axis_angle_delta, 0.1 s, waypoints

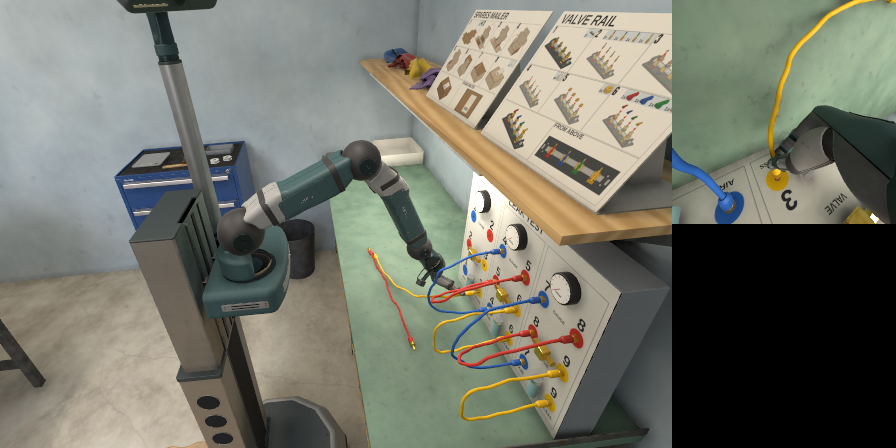R 685 108 79, 75 -41 -52, -3 76 -65, 0, tips 17 34 126, 17 51 126, 6 45 63. Base. Camera 264 -769 909, 3 86 -52, 100 -7 -6

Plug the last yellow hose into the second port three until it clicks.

position: 1.1 0.3 0.2; rotation: 0.71 0.11 0.69 0.2; thumb: 0.1 2.7 -1.0; index: 0.4 -2.2 -1.0; middle: 0.0 0.0 0.0
base: 0.0 0.0 0.0
